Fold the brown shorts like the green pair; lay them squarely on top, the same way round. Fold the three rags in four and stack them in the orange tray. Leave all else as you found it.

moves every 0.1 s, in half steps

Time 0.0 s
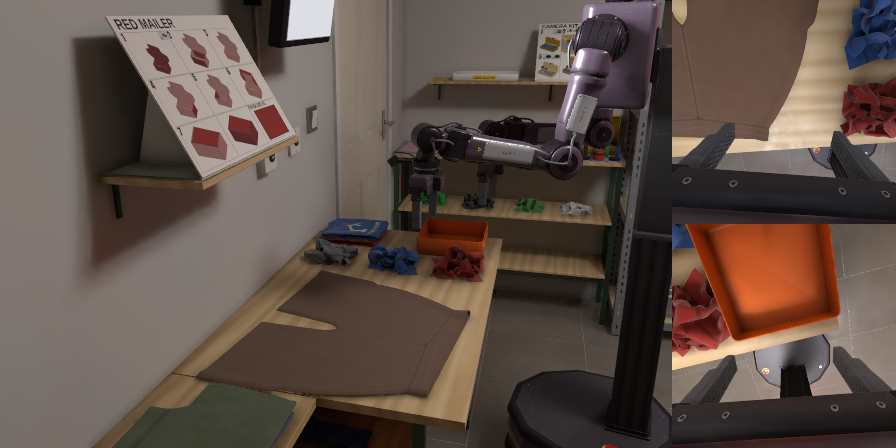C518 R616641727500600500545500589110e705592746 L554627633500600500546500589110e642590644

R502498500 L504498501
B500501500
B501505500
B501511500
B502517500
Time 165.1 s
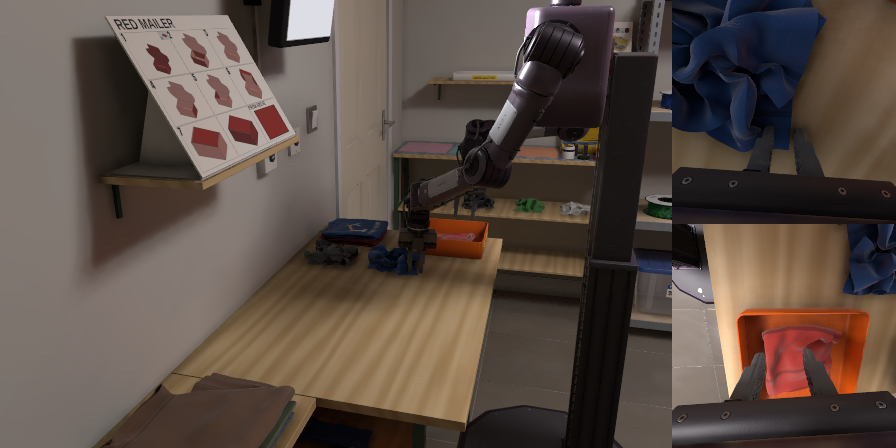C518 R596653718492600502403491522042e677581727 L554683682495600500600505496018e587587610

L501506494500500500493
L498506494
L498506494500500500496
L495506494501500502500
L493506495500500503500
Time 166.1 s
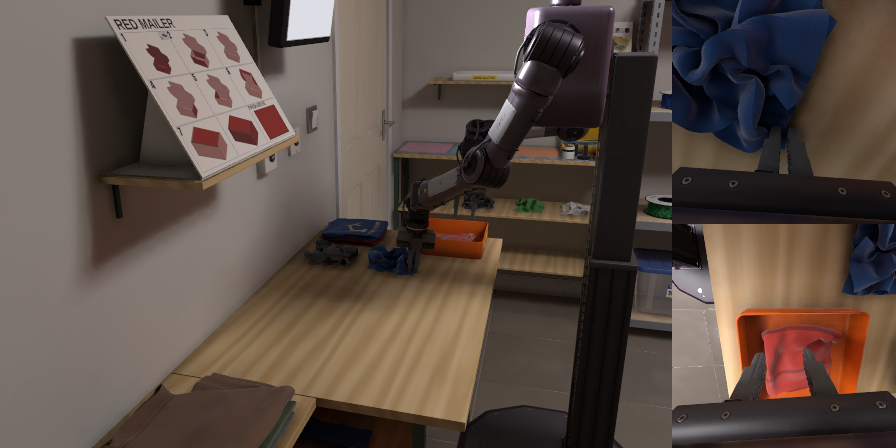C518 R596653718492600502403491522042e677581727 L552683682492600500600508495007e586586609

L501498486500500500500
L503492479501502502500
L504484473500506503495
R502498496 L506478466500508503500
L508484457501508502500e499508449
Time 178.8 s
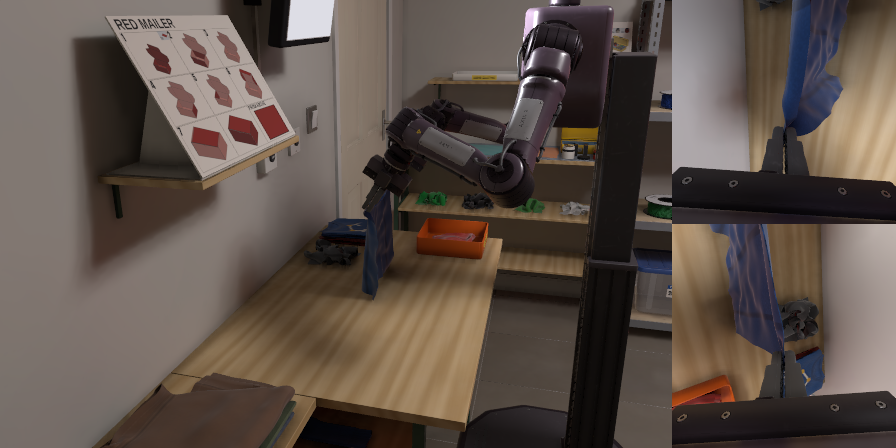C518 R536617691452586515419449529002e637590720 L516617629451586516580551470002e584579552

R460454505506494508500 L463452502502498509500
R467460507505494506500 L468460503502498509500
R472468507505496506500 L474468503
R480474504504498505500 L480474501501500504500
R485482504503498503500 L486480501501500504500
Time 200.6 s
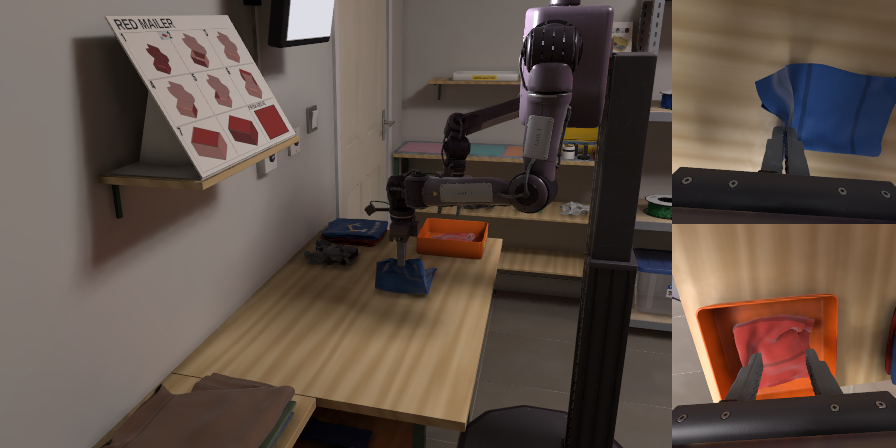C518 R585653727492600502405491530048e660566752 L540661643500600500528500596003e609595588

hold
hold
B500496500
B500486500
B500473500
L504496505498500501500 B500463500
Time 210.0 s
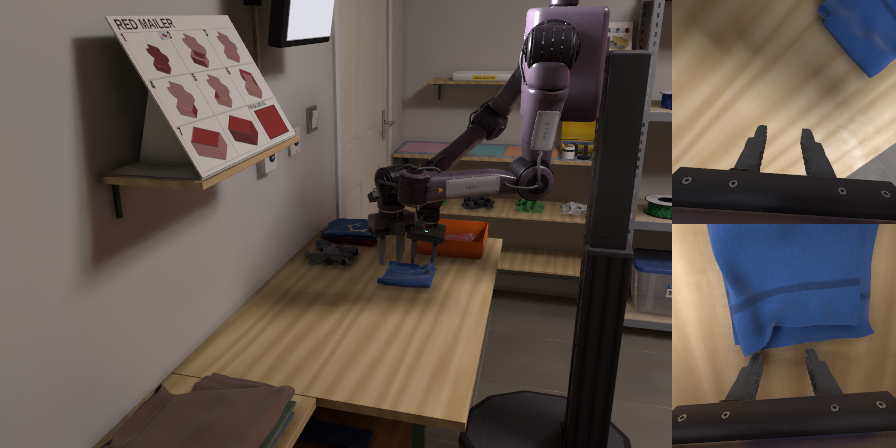C518 R561682692491600503405491530048e618581740 L531650619500600500592500538038e615594614

R503508500
R503504500
hold
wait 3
L503498503
hold
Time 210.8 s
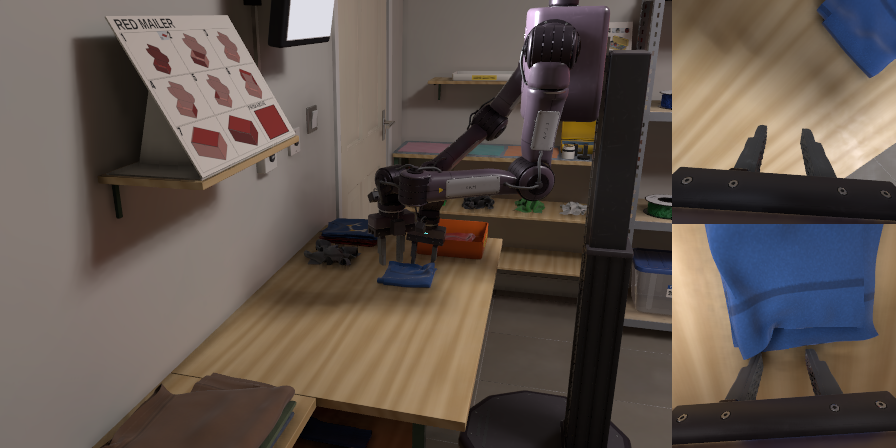C518 R561683692491600503405491530048e618581739 L531650619500600500592500539038e615594614

hold
hold
R503494500
R503484500
R501472502
R503468500
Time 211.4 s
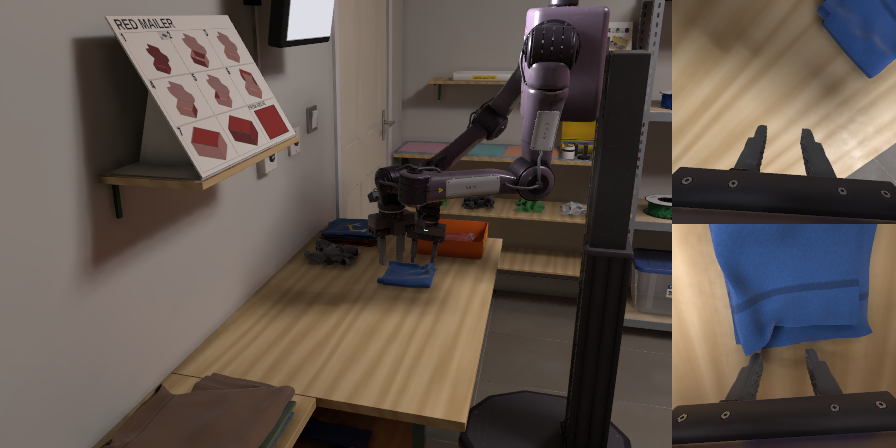C518 R561680692491600503405491530048e619581741 L531650620500600500592500539038e615594614

R502476499
R502488496
R504494489
R503498479
R504500471
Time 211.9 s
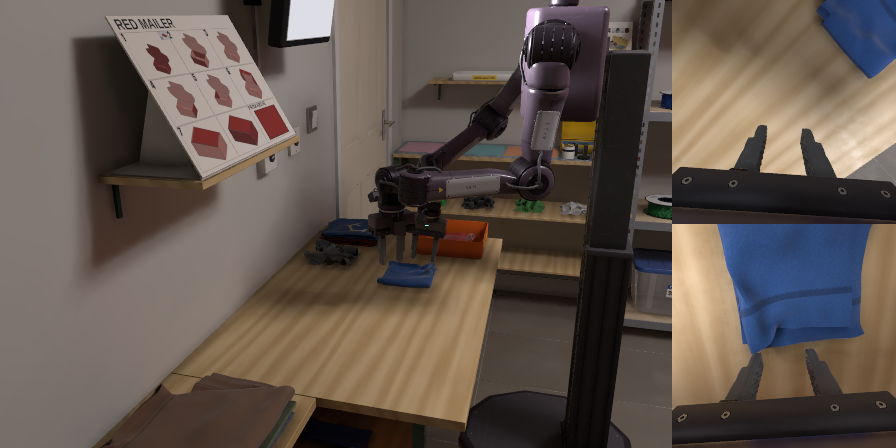C518 R561676689491600503405490530048e619581740 L531650620500600500592500539038e615594614

R505500462
R504498452
R507498445
R507500442
R505500441
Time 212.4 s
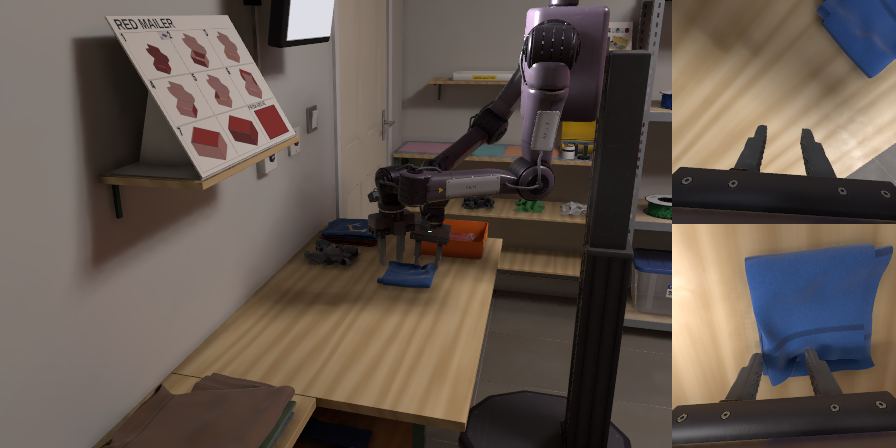C518 R562677677491600503405491530048e617583731 L531650620500600500592500539038e615594614

R504500452 L501498502
R504502468
R504508483
R502512496
R501516502
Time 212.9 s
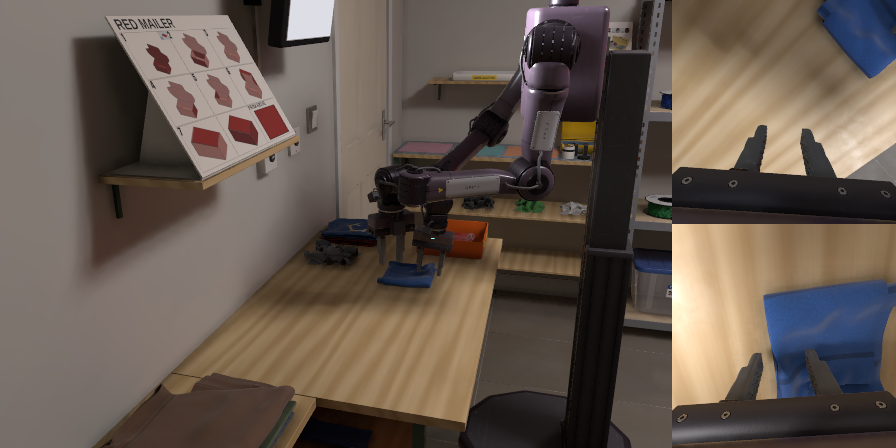C518 R562679668491600503405491530048e615583724 L531650620500600500592500539038e615594614

R501516502
R503514500
R503512500
R501510502
R503508503
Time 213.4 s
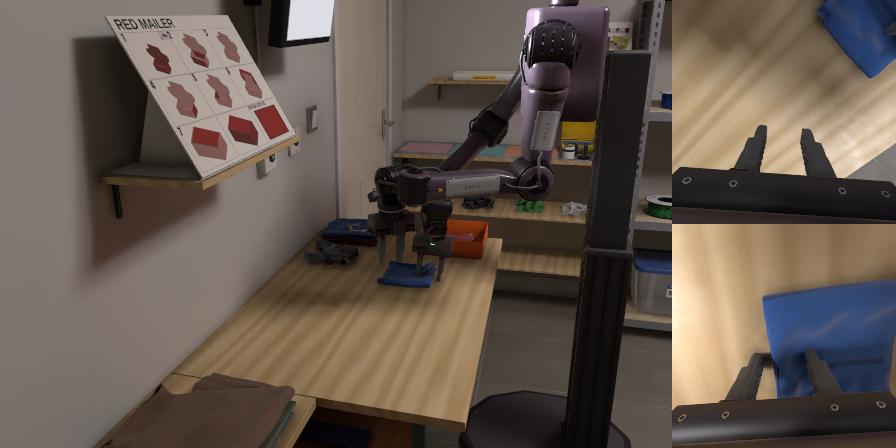C518 R562683667491600503405491530048e615583722 L531650620500600500592500539038e615594614

hold
hold
hold
R501502502501500502496
R500502503501500502489
R497502503500500503500
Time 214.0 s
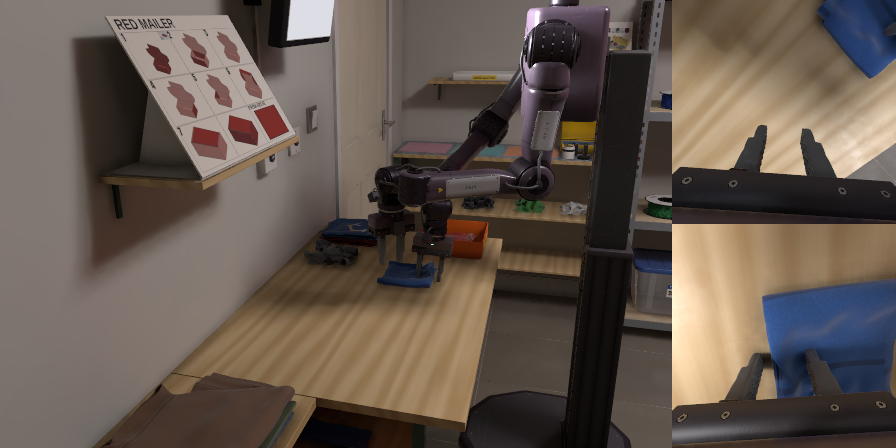C518 R562683667491600503405491530048e615583722 L531650620500600500592500539038e615594614

R494502505501500504483
R492502506502500506500
R494502505502500506492
R489502506502500506500
R491502505501500507493
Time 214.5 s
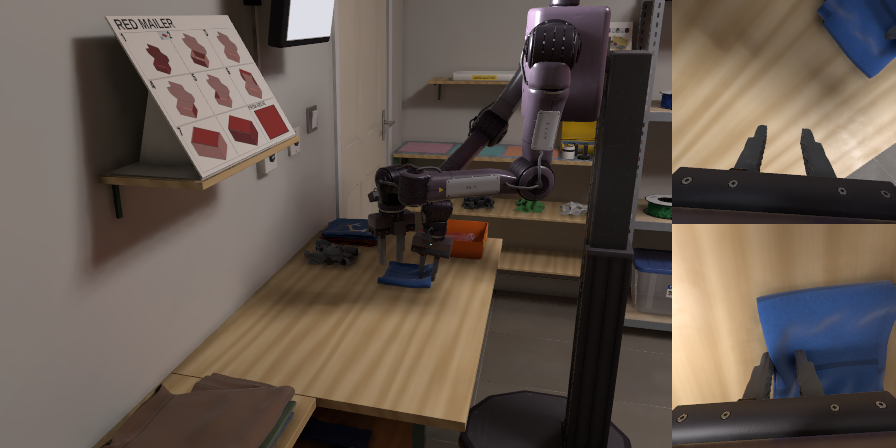C518 R561683668488599504405488529025e614583722 L531650620500600500592500539038e614594614

R489502506502502509500
R495500504502500509493
R491502505505500512500
R494500502505500512494
R493502504502502512500
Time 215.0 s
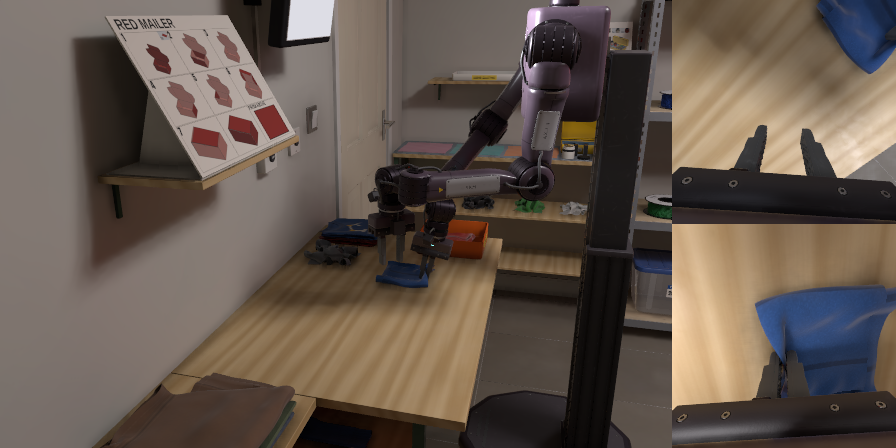C518 R558683669480598507407479529005e614582724 L531650620500600500592500539038e614594614

R498502501501500507500
R500500503
hold
R503500500500500500496
hold
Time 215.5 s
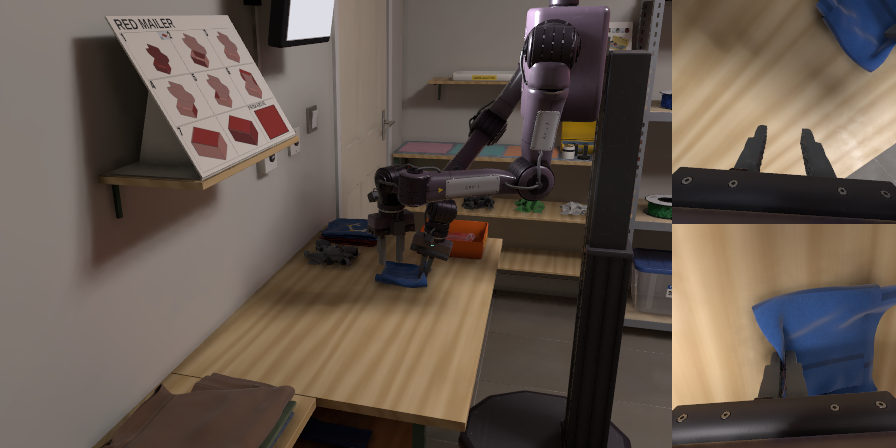C518 R557683669477597507407476529004e614582725 L531650620500600500592500539038e615594614

hold
hold
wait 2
R500494503
R497486505500500500500
R495478507
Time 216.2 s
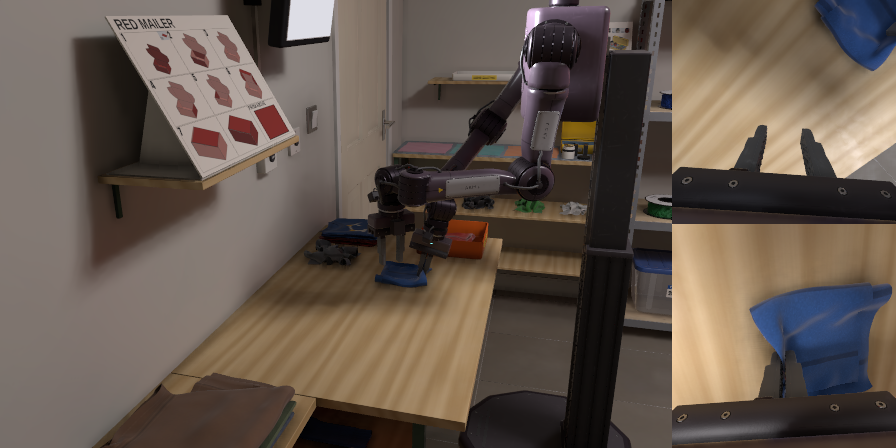C518 R557681670477597508407475529003e614582726 L531650620500600500592500539038e615594614

R492470506501500502500
R489460506500500503500e492492515
R489454509
R489446509501500502500
R489438509501500504500
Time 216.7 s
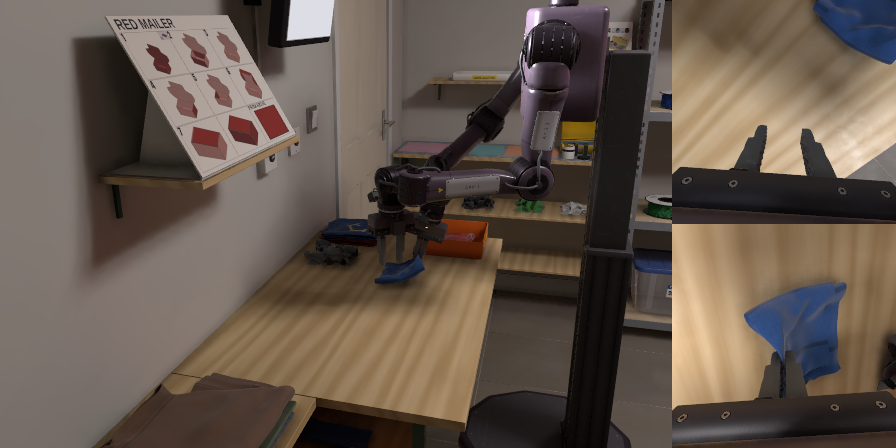C518 R553668671475596508408473529003e614581731 L531650620500600500592500539038e615594614

R490432516501500504500
R494428521501500504500
R499430524502500506500
R503434526504500505500
R510440531503500503500
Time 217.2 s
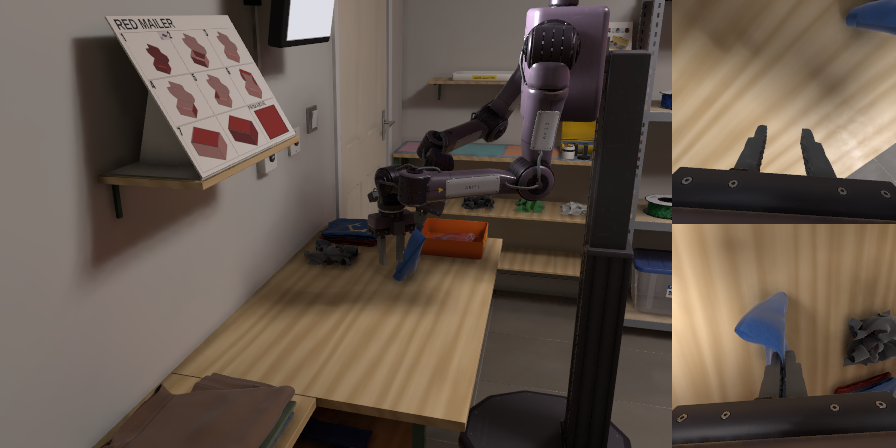C518 R552649677470595509409469528003e618582737 L531650620500600500592500539038e615594614

R516446538
R522450549501500502500
R529454557503502503500e557526502
R532462564e574532496
R535470567501500502500e580530490
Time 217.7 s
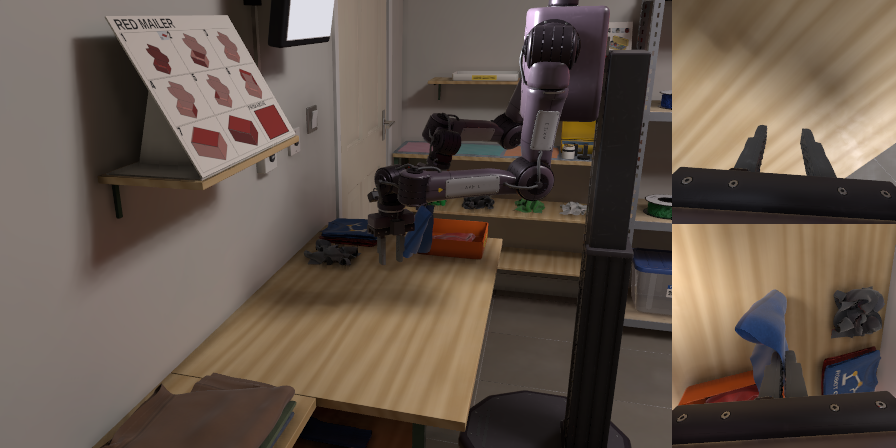C518 R558637693468594510410467528003e633588738 L531650620500600500592500539038e615594614

R535480567501500502500e577520501
R532488564e567510515
R531494563501500502500e562500524
R531496563e559496527
R532496564e559494524
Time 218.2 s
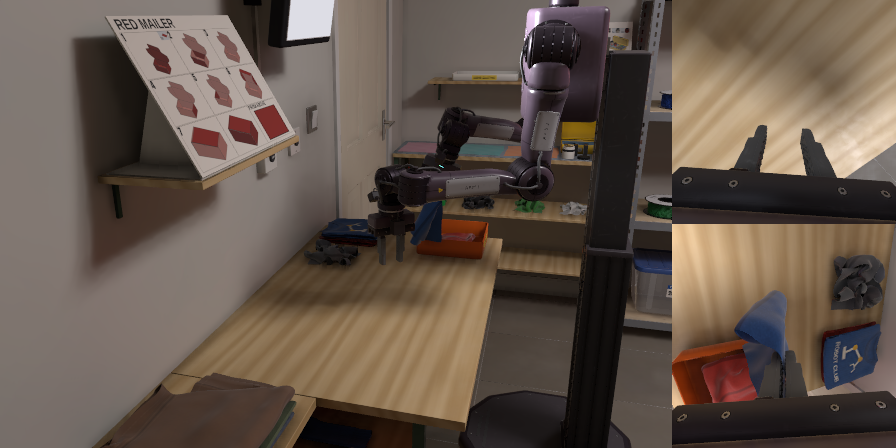C518 R567634711467594510410466528003e653591741 L531650620500600500592500539038e615595614

R532496564e559490521
R533496561e558488517
R531496560e549484519
R529498557
R527500551
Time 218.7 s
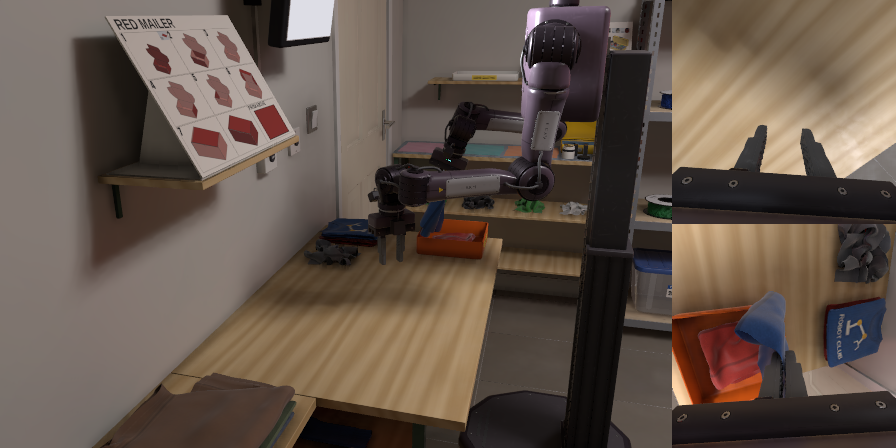C518 R575634726467594510410466528003e668587748 L531650620500600500592500539038e614595614

R523498546
R520498540e520476533
R518498534e516476531
R517500527e515480524
R514500523e513486515
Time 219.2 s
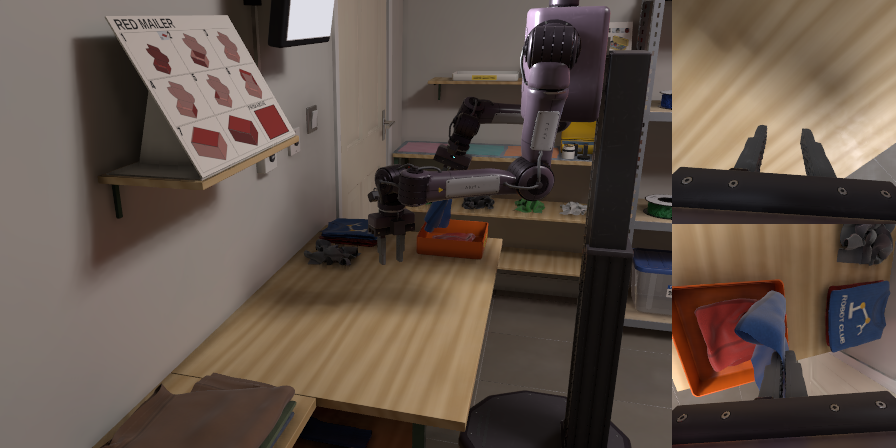C518 R580634737467594510410466528003e674580757 L531650620500600500592500539038e614595614

R511498517e509488511
R506498508
hold
hold
hold
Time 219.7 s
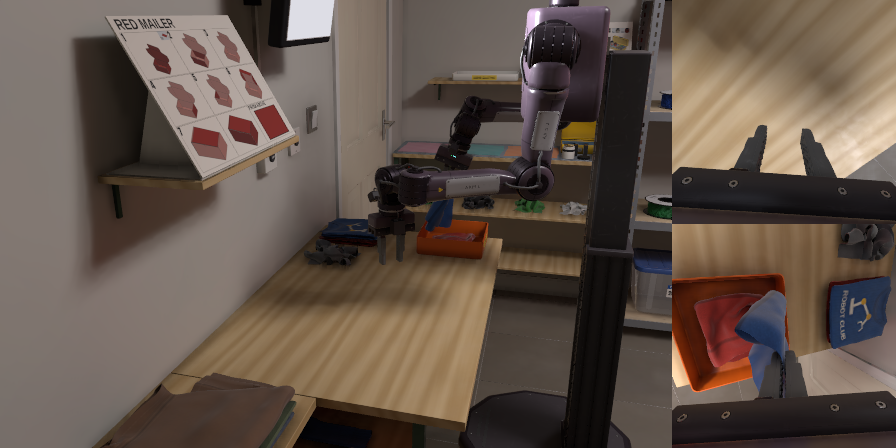C518 R581634739467594510410466528003e676578758 L531650620500600500592500539038e614595614

hold
hold
hold
hold
hold
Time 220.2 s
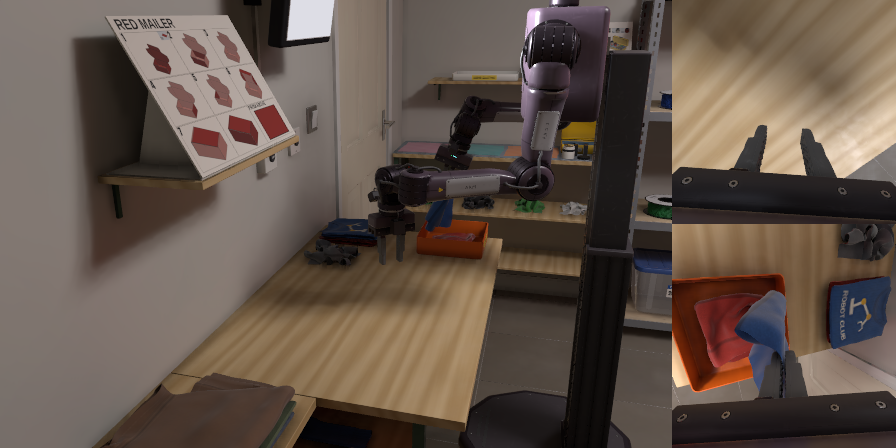C518 R581634739467594510410466528003e676578758 L531650620500600500592500539038e614595614

hold
hold
hold
hold
hold
